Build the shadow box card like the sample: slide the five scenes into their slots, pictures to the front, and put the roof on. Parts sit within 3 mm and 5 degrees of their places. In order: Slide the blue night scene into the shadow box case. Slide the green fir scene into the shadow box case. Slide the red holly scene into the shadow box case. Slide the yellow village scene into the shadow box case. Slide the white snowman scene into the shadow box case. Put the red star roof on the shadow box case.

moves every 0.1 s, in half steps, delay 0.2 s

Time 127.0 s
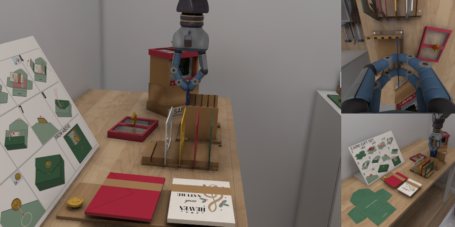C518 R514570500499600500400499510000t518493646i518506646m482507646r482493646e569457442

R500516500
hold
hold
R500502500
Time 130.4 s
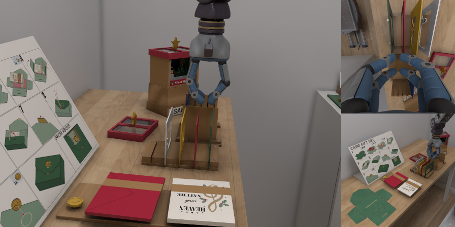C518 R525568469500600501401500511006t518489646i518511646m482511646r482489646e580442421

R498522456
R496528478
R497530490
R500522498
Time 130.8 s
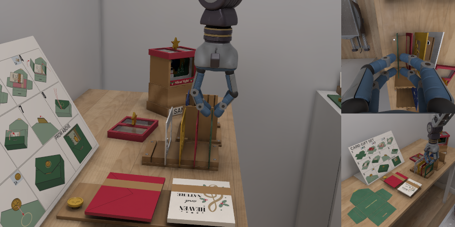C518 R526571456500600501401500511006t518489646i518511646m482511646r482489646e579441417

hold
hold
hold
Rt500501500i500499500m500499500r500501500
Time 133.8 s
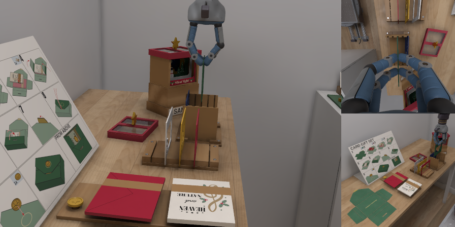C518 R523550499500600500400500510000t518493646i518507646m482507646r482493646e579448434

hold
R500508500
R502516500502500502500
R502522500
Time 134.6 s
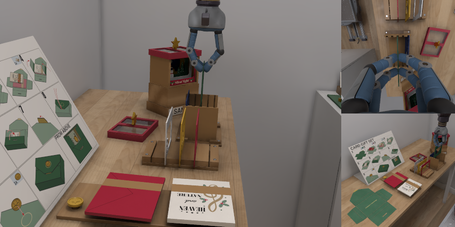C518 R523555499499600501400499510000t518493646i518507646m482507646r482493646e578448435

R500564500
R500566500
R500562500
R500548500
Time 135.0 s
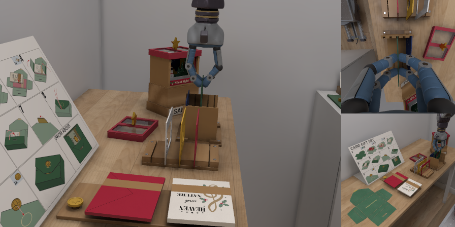C518 R523567499499600501400499510000t518493646i518507646m482507646r482493646e575452439

R500534500
R500516500
hold
R500500500
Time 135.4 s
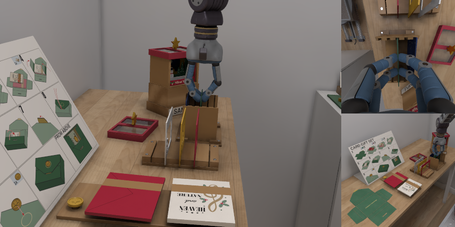C518 R523574499499600501400499510000t518494646i518507646m482507646r482493646e573455441

hold
hold
Rt500505498i500492496m500493497r500506497
Rt500501500i500499500m500499500r500501500
Rt500499500i500501500m500501500r500499500
hold
Rt500499500i500501500m500501500r500499500
Rt500499500
Rt500498500i500502500m500502500r500498500
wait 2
Rt500499500i500501500
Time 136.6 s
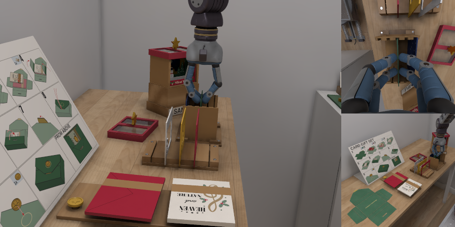C518 R523574499499600501400499510004t518490647i518510647m482510646r482490646e573455441

Ri500501500
Rt500499500m500501500r500499500
hold
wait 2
R500480498
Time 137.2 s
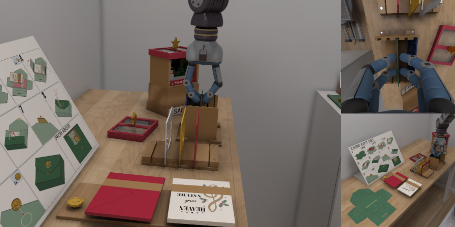C518 R523574499499600501400499510006t518489647i518511647m482511646r482489646e573455441

R500462496
R499460482
R495478466
R493490434
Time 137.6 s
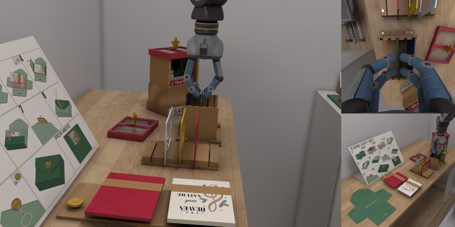C518 R523569498499600501401499510006t518489647i518511647m482511646r482489646e574452439

R489496411498500498500
R487498393
R485502389
R487504387
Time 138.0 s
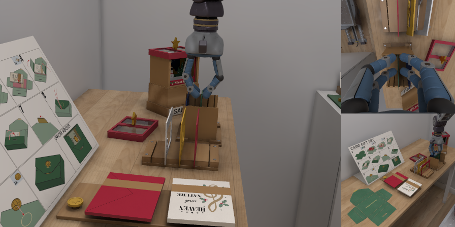C518 R521567482500600501400500510006t518489647i518511647m482511646r482489646e575447430

R487508393
R491512416
R493520442
R496530470
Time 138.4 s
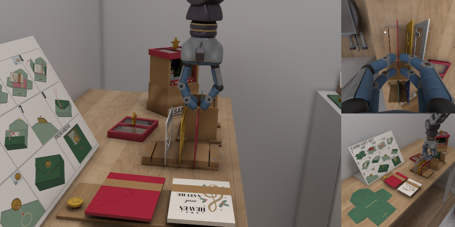C518 R518569460500600501401500510006t518489647i518511647m482511646r482489646e576443420

R499534486
R500524498
hold
hold
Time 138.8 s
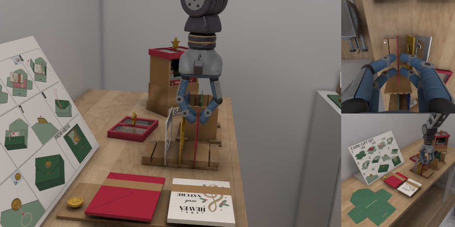C518 R518574457500600500401500510006t518489647i518511647m482511646r482489646e573444420

hold
Rt500504500i500496500m500497500r500502500
Rt500505500i500495500m500496500r500504500
Rt500505500i500495500m500496500
Rt500505500i500495500m500495500r500504501
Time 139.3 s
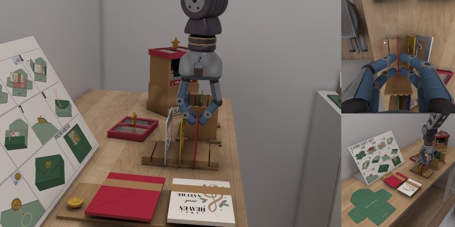C518 R518575457500600500401500510001t518491647i518509647m482510646r482490646e573444420

Rt500500499i500499499m500500501r500504500
Rt500503499i500495498m500497499r500502499
R500488500t500507497i500489495m500491496r500507496
R500464500t500511495i500484492m500486492r500512493
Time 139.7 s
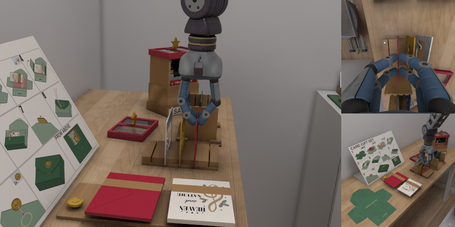C518 R518574457500600500401500510000t518492647i518508647m482508647r482492647e573444420

R500432500t500511494i500483492m500485492r500514493
R500406500i500484492m500486493
R500396504m500487494
R503400510
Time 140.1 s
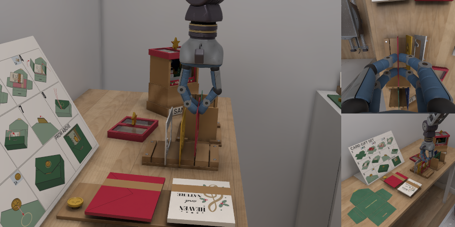C518 R518563457500600500401500510000t518494646i518507647m482507646r482493646e579441416

R510422525
R520450549
R530476576
R538492595
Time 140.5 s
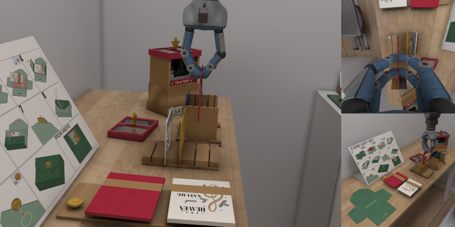C518 R520547462500600500400500510000t518494646i518507647m482507646r482493646e586437412

R541498607
R543502611
R537504607
R528506596
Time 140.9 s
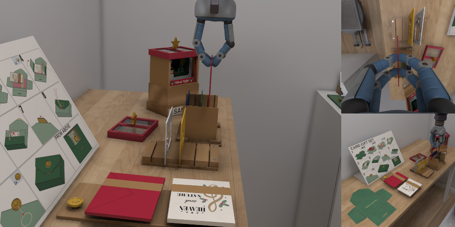C518 R528546482500600500401500510000t518494646i518507647m482507646r482493646e586440422

R516512573
R508522546
R502522520
hold
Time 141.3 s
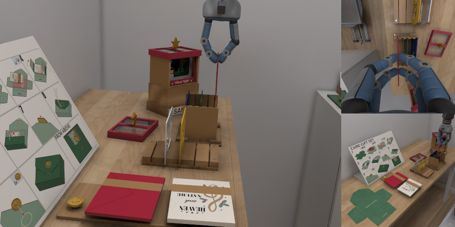C518 R532548497500600500401500510000t518494646i518507647m482507646r482493646e584444431

R500504500
hold
hold
R500506500
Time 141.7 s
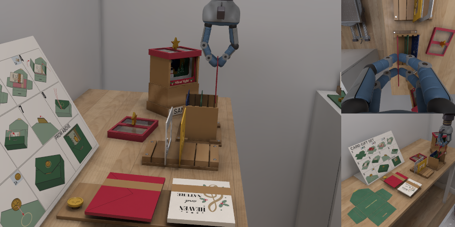C518 R532550498500600500401500510000t518494646i518507647m482507646r482493646e584445432

R500514502500498500500
R500522502
R500524500
R500530500
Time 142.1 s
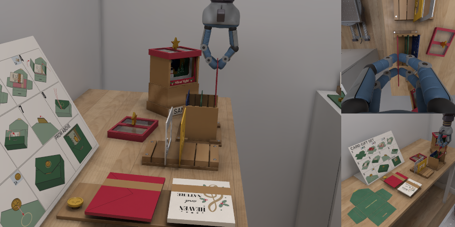C518 R532553498500600500400500509000t518494646i518507647m482507646r482493646e583445433

R500540500
R500554500
R500562498
R500566500
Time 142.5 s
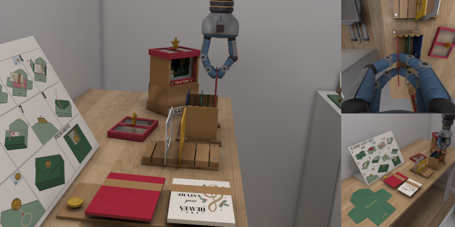C518 R532560498500600500400500509000t518494646i518507647m482507646r482493646e581447435

R500564500
R500550500
R500534500
R500516500
